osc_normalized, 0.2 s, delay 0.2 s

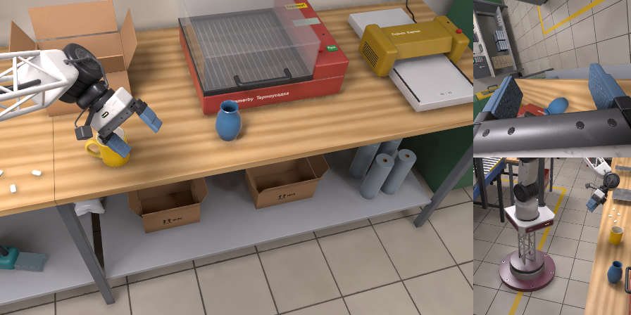R 731 55 274, 6 -75 -65, -48 55 -68, 94. Camera 278 -397 981, 57 27 -78, 48 -87 6

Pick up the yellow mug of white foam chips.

[-0.001, 0.141, -0.066, -0.091, 0.112, 0.191, -1.00]
